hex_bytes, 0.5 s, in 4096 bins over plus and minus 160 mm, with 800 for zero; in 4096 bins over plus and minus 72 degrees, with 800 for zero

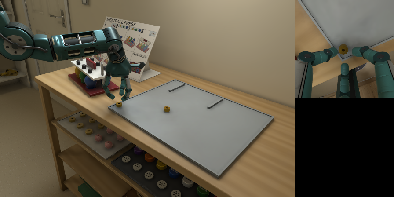R -99 406 787, -1 100 -1, -24 -1 -97, 35, tips 0 -26 152, 22 13 152, -22 13 152. Base. Camera 468, 2 47 88, 100 -3 0

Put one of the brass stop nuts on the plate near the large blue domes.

7FB7F8846800800800C40800800800800800800800800800800800800
